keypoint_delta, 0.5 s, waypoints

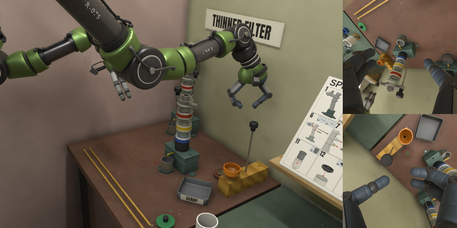R 270 394 939, -1 100 0, -100 -1 1, 34, tips 0 -26 130, 12 25 131, -12 25 131. L -141 406 1043, 41 89 -21, -7 26 96, 90, tips 0 54 146, 12 -53 147, -12 -53 147. Base. Camera 695, 2 42 91, 100 -5 0

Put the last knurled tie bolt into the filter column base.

R529520481501500505501501497t500500500i500500500m500499500 L500500500500499495500501504t500499500i500500500m500500500 B500500500
